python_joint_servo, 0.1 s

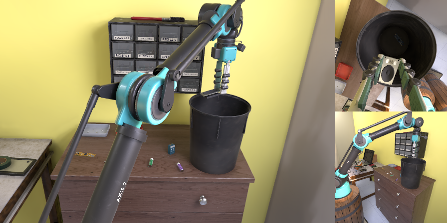R joints 42 36 68 1 88 39, 763 -528 334, 3 -2 -100, -98 -17 -3, 36. Camera -183 -174 680, 90 -14 -42, -14 -99 4
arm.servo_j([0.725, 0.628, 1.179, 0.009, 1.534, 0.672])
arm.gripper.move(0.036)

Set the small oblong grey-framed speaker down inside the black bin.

arm.servo_j([0.727, 0.605, 1.280, 0.013, 1.543, 0.662])
arm.gripper.move(0.000)
